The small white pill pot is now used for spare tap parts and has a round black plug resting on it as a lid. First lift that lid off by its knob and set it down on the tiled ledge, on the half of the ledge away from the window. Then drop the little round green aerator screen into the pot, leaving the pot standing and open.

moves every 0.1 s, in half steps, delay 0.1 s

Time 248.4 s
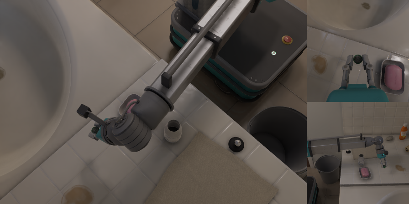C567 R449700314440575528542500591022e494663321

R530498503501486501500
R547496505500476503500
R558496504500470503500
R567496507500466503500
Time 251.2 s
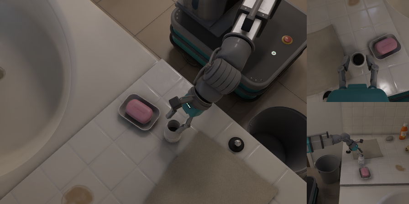C567 R504700318443575466449500586040e545663357

hold
hold
hold
R500492500e500492500
R500478500e500478500
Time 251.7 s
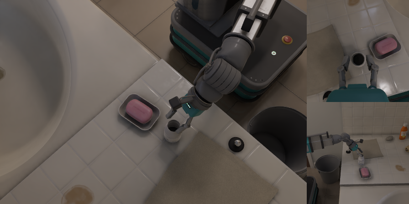C567 R504699318443575466449500586040e545663357

R500460500e501464501
R500448500e503458503
R501442501e504456504
R500444500e503456503
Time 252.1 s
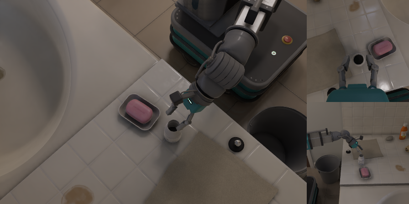C567 R504691318442574466449500586040e545656357

R500448500e500456500
R501452499e499458499
R500464500e496458496
R500480500e496476496
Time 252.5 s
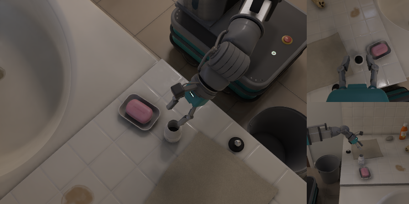C567 R504681318442574466449500586040e545646357

R500496500
hold
hold
hold
